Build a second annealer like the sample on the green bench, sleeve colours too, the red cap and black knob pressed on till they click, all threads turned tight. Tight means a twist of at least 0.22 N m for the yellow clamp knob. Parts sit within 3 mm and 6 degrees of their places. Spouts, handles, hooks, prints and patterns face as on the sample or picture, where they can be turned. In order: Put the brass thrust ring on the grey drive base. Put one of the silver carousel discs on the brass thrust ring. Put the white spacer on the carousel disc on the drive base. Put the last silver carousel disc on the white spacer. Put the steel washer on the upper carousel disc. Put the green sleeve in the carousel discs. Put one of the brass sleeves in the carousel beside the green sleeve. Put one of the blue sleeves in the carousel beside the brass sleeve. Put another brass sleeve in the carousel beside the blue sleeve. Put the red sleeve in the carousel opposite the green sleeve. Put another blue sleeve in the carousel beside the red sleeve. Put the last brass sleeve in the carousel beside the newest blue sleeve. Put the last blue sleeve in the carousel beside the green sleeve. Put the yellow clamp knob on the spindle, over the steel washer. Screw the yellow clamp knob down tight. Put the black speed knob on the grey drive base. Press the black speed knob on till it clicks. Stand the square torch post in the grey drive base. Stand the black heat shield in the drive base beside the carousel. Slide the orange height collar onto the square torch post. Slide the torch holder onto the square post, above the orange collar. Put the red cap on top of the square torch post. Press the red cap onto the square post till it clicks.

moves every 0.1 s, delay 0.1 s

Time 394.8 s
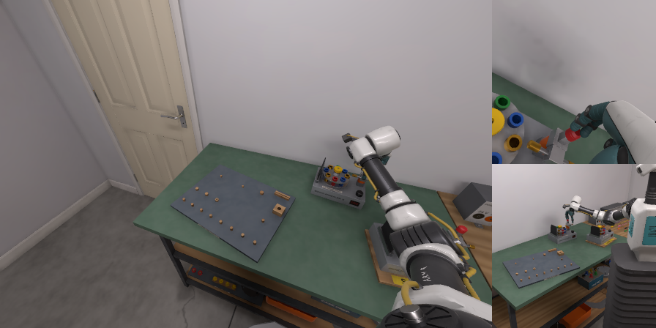C538 R622621397511599497560496580079t515501625i523594625m506595624r490540566l479539559e592593301 E478538

R499517497i501498500m500497502
Ri501497500
Rm501496502
Ri501497501
Ri501497501
Rm500496503
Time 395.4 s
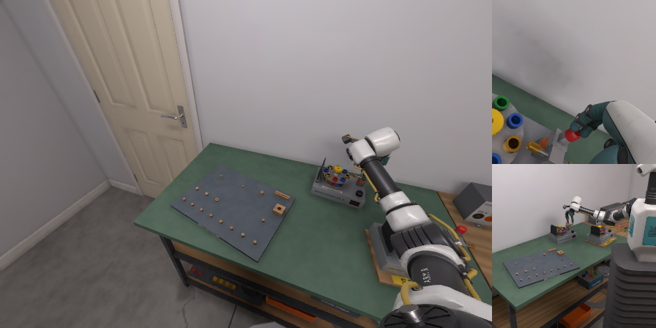C538 R622621397512599499560494580078t515501625i524594625m506594624r490540566l479539559e593593300 E478538

R498514497
R498509497
R498502498t500511500i500487500m500487501
R499493498i500488500
R503489503497500504500t500510500i500489500m500488500
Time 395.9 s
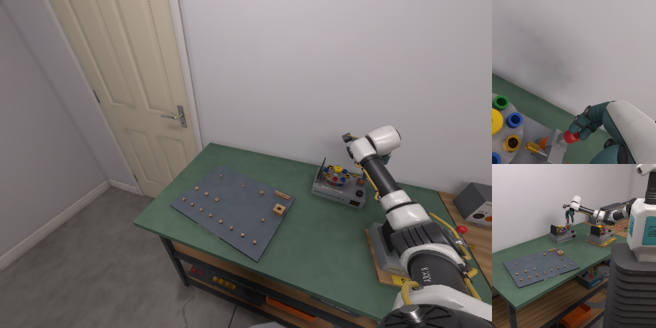C538 R621620396510599497560496580066t515506625i524587625m506587626r490540566l479539559e592593300 E478538

R509489510500500505500t500510500i500488500m500487500
R514491517503500506500t500510500i500489500m500494500
R516495520504500506500t500509500i500495500m500494500
R514501517504500505500t500503500i500496500m500497500
R509508510t500499500i500499500m500498500
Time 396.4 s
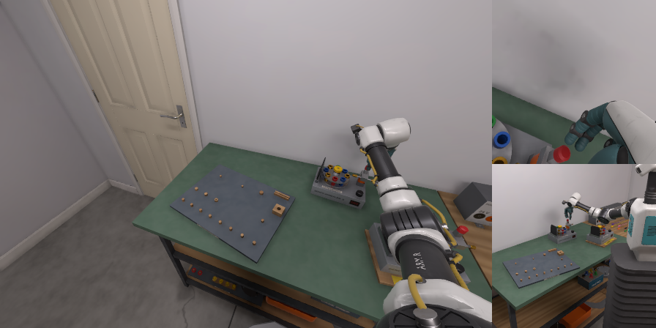C538 R626618403502600498560500580037t515521625i524573626m506573626r490540566l479539559e587588307 E478538

R504513503t501506498i499495499m500495498r500500499
R501513499t500501500i500499500m500499500r501500500
R499509498t501507499i500497499m500497499r500500499
Rt500499500i500502500m500502500r500500501
Rt500499500m500501500
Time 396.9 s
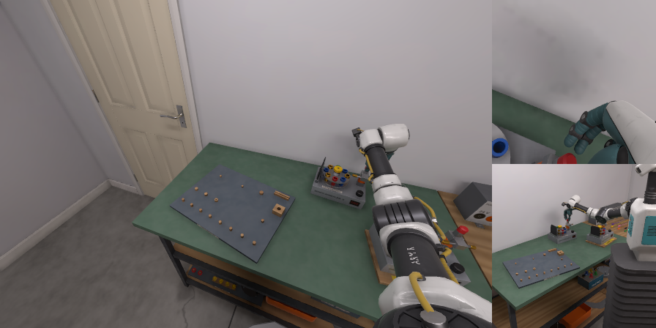C538 R628624405500600500560500580029t515525624i524569625m506569625r490540566l479539559e583587310 E478538

hold
hold
Rr500500499
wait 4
Rt500504500i500496500m500495500
hold
Rt500504500m500495500
Rt500503500i500496500m500495500
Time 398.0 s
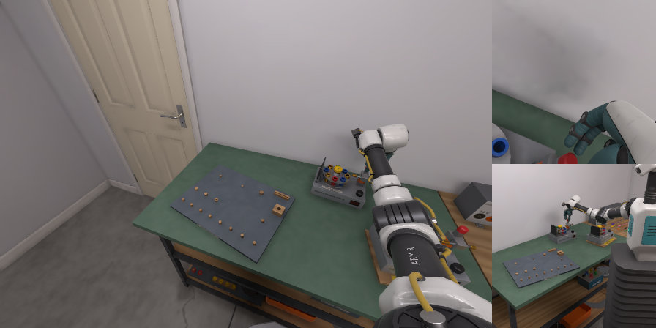C538 R628624405500600500560500580027t515526624i523568625m506567625r490540566l479539559e583587310 E478538

Rt500503500m500495500
Rt500503500i500496500m500495500
Rt500504500i500496500m500495500
Ri500496500m500495500
Rt500499500i500496500m500500499
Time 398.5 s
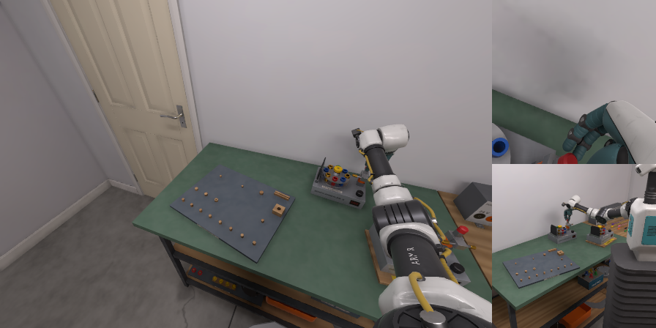C538 R628624405500600500560500580017t515530624i523563625m506560626r490540566l479539559e583587310 E478538

R499498497i500496500m500501499
Ri500496500
Rt500501500i500499500
Rt500507499m500498500
Rt500510498i500499499m500497499r500500497l500500498
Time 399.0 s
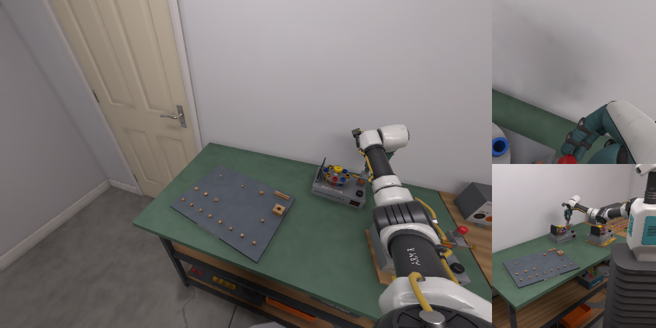C538 R628624404500600500560500580017t515528624i524558625m506560625r490540566l479539559e583587310 E478538

R499497498t500506498l501500497
R499495498t500506499i499496499m500497499r500500497
R499494498t501506498i499495498m500496498r500500497l501501497
R499492498t501508498r500500497
Rt501509498i499495499m499495499r500500497l500500498
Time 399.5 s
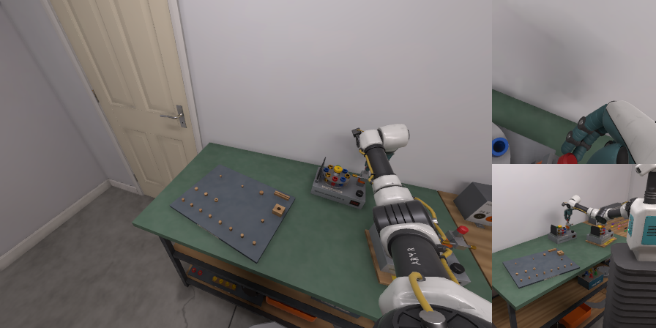C538 R628623404500600500560500580014t515531624i524559625m507560625r490540562l479539556e583587310 E478538

Rm499495499r500500497l500500498
Ri499495499l500500498
R499496498
Rt501511497i499494498m500495497r500501498l500501498
R499497497t501512496m500494497
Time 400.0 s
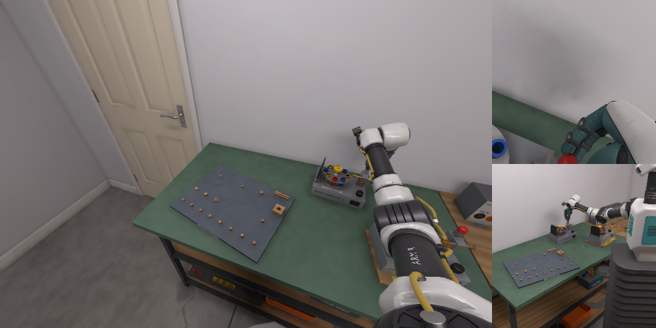C538 R628622404500600500560500580013t515531624i523559626m506559625r490540558l479540553e584587310 E478538

Ri499493497
Rr499502499l500501499
hold
hold
R498499498
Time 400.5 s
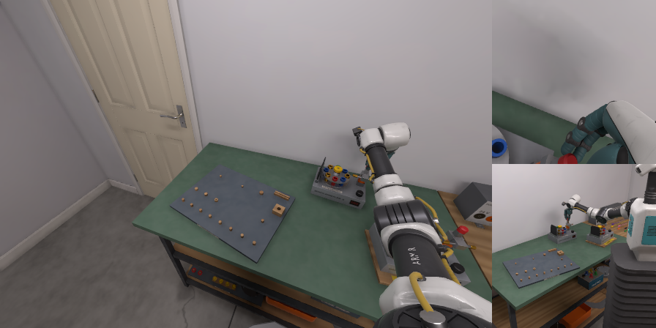C538 R628622404500600500560500580013t515531624i524558625m506559625r490542556l478541551e584587310 E478538

R498500498
R497502498
R497502498
hold
Rt500509498i499496499m500496498r500501500
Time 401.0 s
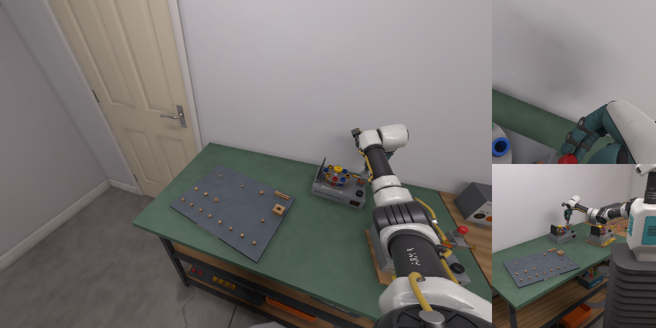C538 R628624404500600500560500580013t515531624i524558625m506559625r490542556l478542551e583587310 E478538

R499498498t500503500i500499500m500499500r500501500
R499498498500499500500t500499500i500501500m500501500r500499500
Rt500497500i500503500m500503500r500499500
R499498498t500495500i500505500m500505500
R499493498t500483500i500519500m500520500r500499504l501498502
R499485498501501500500t500475500i500528500m500528500l500498505
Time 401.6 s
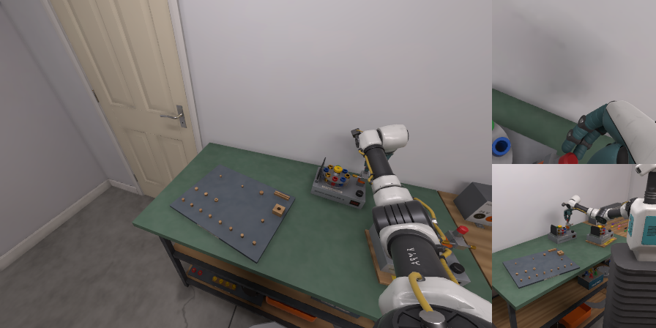C538 R628624405500600500559500581019t515528624i524561625m506562625r490542556l478541551e583587310 E478538

R498470497t500481500r500499507l500499504
R495459495m500511500l500499506
R484453491r500500504
R472454485r500500502
R462458480r500500502l501500502
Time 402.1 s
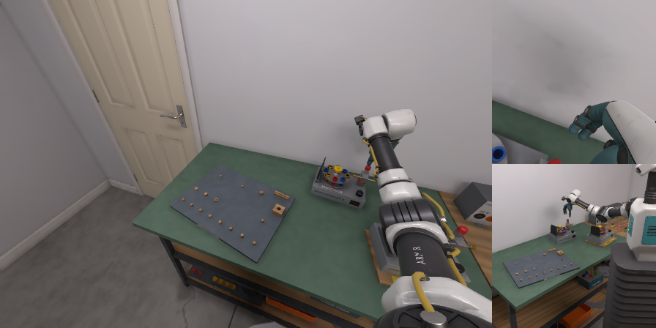C538 R624609403500600501560499580070t515504625i524589625m506589625r490540564l478539558e586585309 E478538

R458463477
R458469477
R461472479499500501500
R470479485
R481486490
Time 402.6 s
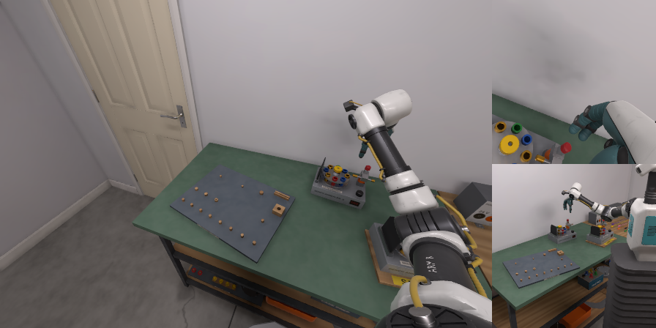C538 R606593394501600501560499580070t515504625i524589625m506589625r490540566l479539560e592586304 E478538

R490493495
hold
hold
hold
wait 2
R498498500
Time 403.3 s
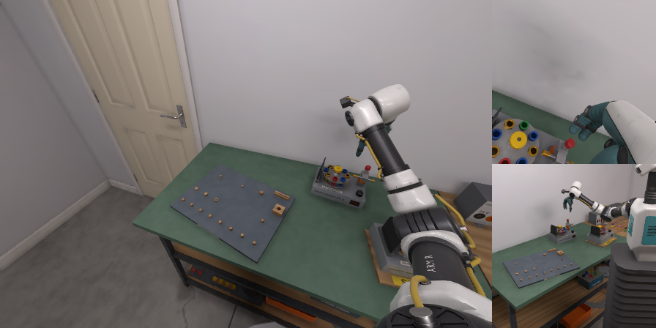C538 R603591393500600500560500580070t515504625i524589625m506589625r490540566l479539560e592586304 E478538

hold
hold
hold
hold
hold
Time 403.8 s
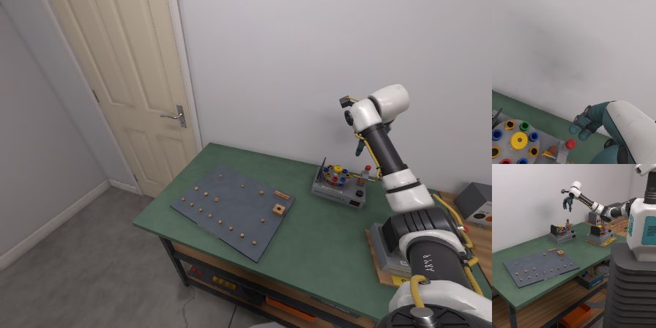C538 R603591393500600500560500580070t515504625i524589625m506589625r490540566l479539560e591586304 E478538

hold
hold
hold
hold
hold
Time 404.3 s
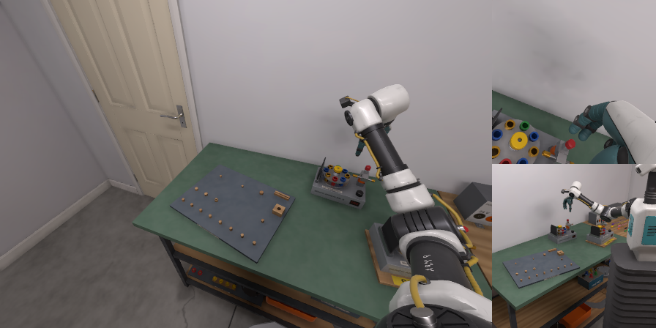C538 R603591393500600500560500580070t515504625i524589625m506589625r490540566l479539560e591586304 E478538

done
